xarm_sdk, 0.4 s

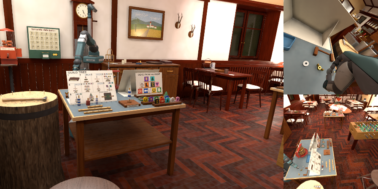R 94 -637 863, 0 -1 -100, 3 -100 1, 9, tips 17 30 106, 18 64 108, 6 44 67. Base. Camera 1008 -2580 1311, -11 96 -25, 99 13 5
arm.set_servo_cartesian([94.5, -636.7, 863.3, 179.6, -0.1, 1.6])
arm.set_gripper_position(82)
arm.move_thumb(17.4, 29.6, 106.4)
arm.move_index(17.6, 63.8, 107.6)
arm.move_middle(6.2, 43.8, 66.7)
base.move(0.0, 0.0, 0.0)

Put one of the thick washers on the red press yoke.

arm.set_servo_cartesian([133.6, -606.5, 944.4, 180.1, -0.1, 5.6])
arm.set_gripper_position(0)
arm.move_thumb(17.5, 33.1, 104.4)
arm.move_index(18.9, 57.9, 104.8)
arm.move_middle(6.2, 44.9, 64.4)
